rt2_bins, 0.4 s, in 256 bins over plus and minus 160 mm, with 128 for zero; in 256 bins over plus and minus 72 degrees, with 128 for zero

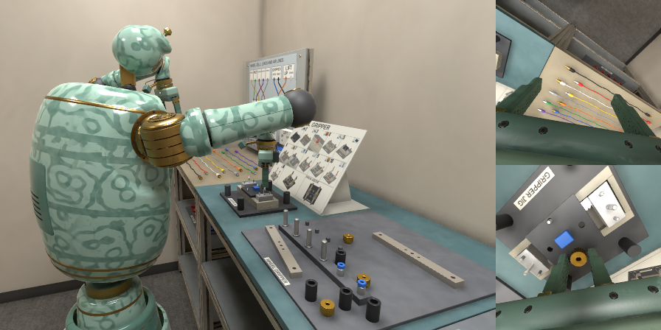R 511 -111 69, 0 0 -100, 71 71 0, 31. L 379 299 273, 21 0 -98, -1 100 0, 110. Base. Camera -214 -864 388, 63 74 -24, 76 -65 0

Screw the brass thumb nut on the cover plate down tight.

0 128 128 127 128 128 147 182 128 128 128 128 128 128 0 128 128 128
